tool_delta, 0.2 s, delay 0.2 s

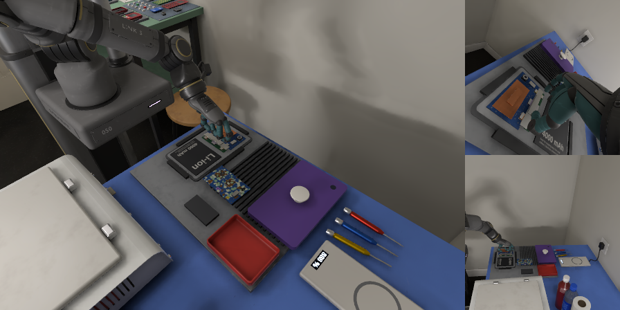R -56 466 525, 0 100 0, 69 0 -73, 30, tips 13 10 91, 13 69 91, 6 36 62. Base. Camera 501, -2 71 70, 100 3 0

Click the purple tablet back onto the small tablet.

R499577478500500499498t500501500i500498499m500500499 B500500500
